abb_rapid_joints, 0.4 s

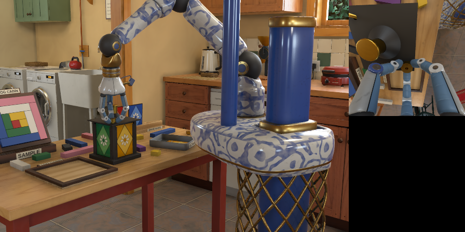R joints -39 41 48 101 -42 58 -66, 216 442 161, 9 -4 -100, -98 15 -10, 20, tips 0 -18 146, 16 8 146, -15 9 146. Torso joints 573. Base. Camera -1143 913 441, 87 -46 -19, -46 -89 0
MoveAbsJ [-38.6,40.8,48.3,101.0,-42.0,58.5,-66.3], vmax, fine, tool0;
g_MoveTo 19.9;
Set_thumb [0.0,-18.3,146.1];
Set_index [15.7,8.2,145.7];
Set_middle [-15.5,9.1,145.9];
Set_torso [573.3];
Set_base [0.0,0.0,0.0];

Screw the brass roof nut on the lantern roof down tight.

MoveAbsJ [-44.9,36.8,38.4,101.4,-34.7,54.4,-20.2], vmax, fine, tool0;
g_MoveTo 5.1;
Set_thumb [0.0,-9.8,142.1];
Set_index [5.5,3.1,140.9];
Set_middle [-4.6,2.1,140.1];
